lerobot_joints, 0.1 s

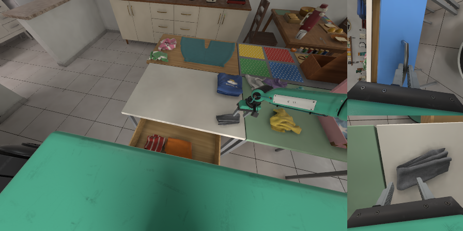R joints 89 46 -122 87 -86 54 34, 609 -327 859, 1 6 -100, -10 99 6, 57. L joints 9 29 -109 105 -63 -89 18, 198 64 719, 87 -14 -46, -46 5 -89, 12. Torso joints 728. Base. Head 12 58. Camera 121 14 1504, 52 11 -85, 21 -98 0
{"right_j1.pos": 88.7, "right_j2.pos": 46.3, "right_j3.pos": -122.4, "right_j4.pos": 87.4, "right_j5.pos": -86.5, "right_j6.pos": 54.1, "right_j7.pos": 33.7, "right_grip.pos": 52, "left_j1.pos": 8.6, "left_j2.pos": 29.4, "left_j3.pos": -109.2, "left_j4.pos": 105.1, "left_j5.pos": -62.7, "left_j6.pos": -89.4, "left_j7.pos": 18.5, "left_grip.pos": 10, "t1.pos": 728.0, "forward.pos": 0.0, "left.pos": 0.0, "turn_left.pos": 0.0, "pan.pos": 11.9, "tilt.pos": 58.0}

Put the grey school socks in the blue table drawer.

{"right_j1.pos": 86.7, "right_j2.pos": 46.4, "right_j3.pos": -121.4, "right_j4.pos": 85.7, "right_j5.pos": -84.9, "right_j6.pos": 52.3, "right_j7.pos": 31.7, "right_grip.pos": 52, "left_j1.pos": 8.7, "left_j2.pos": 29.3, "left_j3.pos": -109.3, "left_j4.pos": 105.1, "left_j5.pos": -62.4, "left_j6.pos": -89.2, "left_j7.pos": 18.0, "left_grip.pos": 0, "t1.pos": 728.0, "forward.pos": 0.2, "left.pos": -0.1, "turn_left.pos": 0.0, "pan.pos": 11.9, "tilt.pos": 58.0}
